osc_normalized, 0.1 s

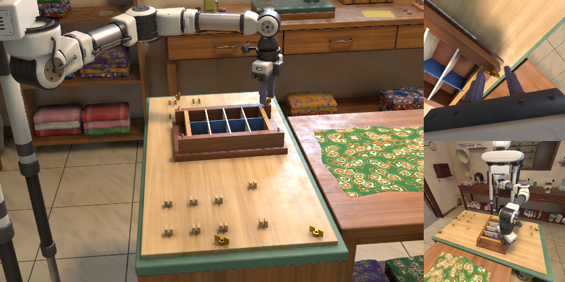R 841 208 101, 0 0 -100, 59 81 0, 39. Base. Camera 572 -1279 743, 6 88 -46, 100 -8 -2

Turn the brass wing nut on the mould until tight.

[-0.003, 0.000, 0.000, 0.000, 0.000, 0.000, 0.29, 0.000, 0.000, 0.000]
